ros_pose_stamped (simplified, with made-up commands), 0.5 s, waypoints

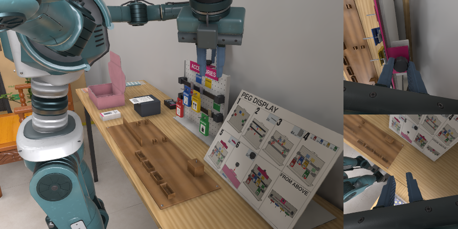R 307 -354 440, 25 33 -91, 79 -62 -1, 22. L 620 212 321, -1 -1 -100, 97 -26 -1, 26. Base. Camera 31 -830 574, 34 85 -39, 93 -37 0
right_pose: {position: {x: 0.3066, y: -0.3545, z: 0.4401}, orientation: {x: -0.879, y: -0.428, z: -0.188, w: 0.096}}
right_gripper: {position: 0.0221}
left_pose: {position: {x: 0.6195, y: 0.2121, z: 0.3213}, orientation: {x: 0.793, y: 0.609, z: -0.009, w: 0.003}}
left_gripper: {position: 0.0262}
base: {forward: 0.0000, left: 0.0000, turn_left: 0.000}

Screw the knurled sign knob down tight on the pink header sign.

right_pose: {position: {x: 0.3065, y: -0.3541, z: 0.4401}, orientation: {x: -0.879, y: -0.428, z: -0.188, w: 0.096}}
left_pose: {position: {x: 0.6199, y: 0.2131, z: 0.3213}, orientation: {x: 0.794, y: 0.608, z: -0.009, w: 0.002}}
left_gripper: {position: 0.0369}
base: {forward: -0.0002, left: 0.0000, turn_left: 0.000}
